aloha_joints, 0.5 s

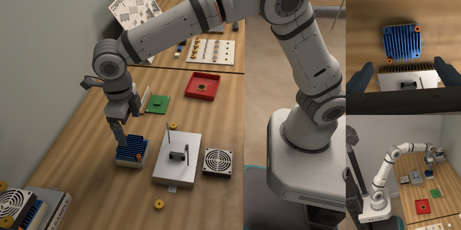R joints -24 29 82 0 69 21, 593 237 142, 0 0 -100, 6 -100 0, 102. Torso joints 360. Camera 324 642 650, 22 -67 -71, -96 -26 -6
[-0.420, 0.500, 1.437, -0.004, 1.208, 0.359, 0.92, 0.360]

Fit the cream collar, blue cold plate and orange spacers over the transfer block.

[-0.415, 0.570, 1.488, -0.005, 1.081, 0.355, 0.92, 0.360]
